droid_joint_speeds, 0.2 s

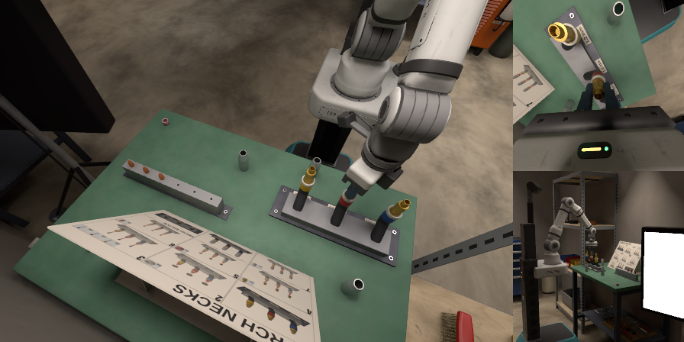R joints -7 18 122 0 40 123, 484 55 150, -1 0 -100, -90 44 1, 20. Torso joints 515. Base. Camera 795 -57 609, -50 -19 -84, -38 93 1

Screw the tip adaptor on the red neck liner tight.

[0.01, 0.00, 0.00, 0.02, -0.01, 2.05, 1.00, 0.000, 0.000, 0.000, 0.00]
